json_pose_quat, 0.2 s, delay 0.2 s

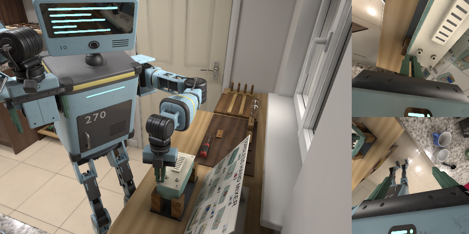R 329 -281 417, 0 0 -100, 0 -100 0, 110. L 498 -9 151, 5 -6 -100, 78 63 0, 8. Base. Camera 990 -383 760, -64 58 -50, 66 75 2
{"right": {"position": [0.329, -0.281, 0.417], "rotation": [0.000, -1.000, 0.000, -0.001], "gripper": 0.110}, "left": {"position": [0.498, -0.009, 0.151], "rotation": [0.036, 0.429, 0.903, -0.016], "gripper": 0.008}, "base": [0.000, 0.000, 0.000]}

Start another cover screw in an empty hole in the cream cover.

{"left": {"rotation": [0.037, 0.428, 0.903, -0.016], "gripper": 0.018}}
